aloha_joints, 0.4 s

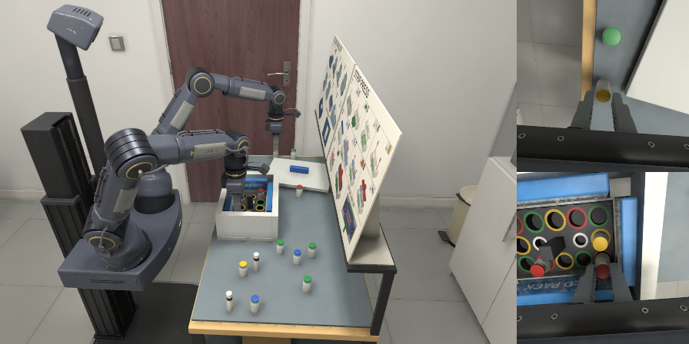R joints -5 29 33 97 -33 74 49, 421 -63 96, 0 0 -100, 1 -100 0, 19. L joints -1 35 -30 68 -2 73 -22, 529 410 71, 0 0 -100, 1 -100 0, 24. Torso joints 432. Base. Camera 559 -954 774, -7 85 -52, 100 7 -2
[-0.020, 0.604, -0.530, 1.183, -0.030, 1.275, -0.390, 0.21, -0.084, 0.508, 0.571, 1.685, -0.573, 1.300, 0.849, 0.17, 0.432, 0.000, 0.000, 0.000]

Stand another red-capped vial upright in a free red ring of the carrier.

[-0.014, 0.613, -0.526, 1.208, -0.028, 1.241, -0.390, 0.33, -0.082, 0.528, 0.556, 1.714, -0.589, 1.255, 0.863, 0.00, 0.432, 0.000, 0.000, 0.000]
